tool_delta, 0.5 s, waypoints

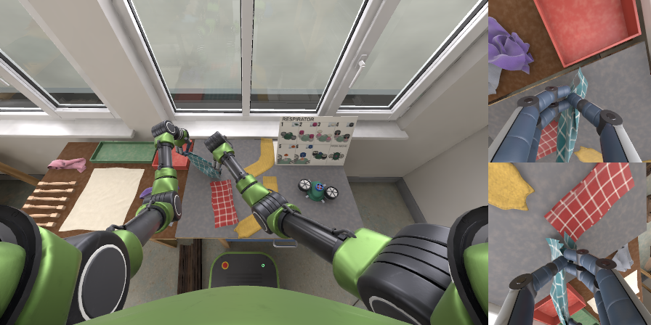R -136 782 465, -23 96 -18, -40 -26 -88, 0, tips 0 -12 144, 12 0 145, -12 -1 145. L -322 784 570, -6 100 -4, 49 6 87, 0, tips 0 5 145, 12 -7 146, -12 -5 147. Base. Head 0 57. Camera 1682, 0 84 54, 100 0 0

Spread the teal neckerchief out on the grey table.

R495604529480487534501t500518491i500488493m500486492 L489461500504503538500t500478488i500517492m500516492 B500500500
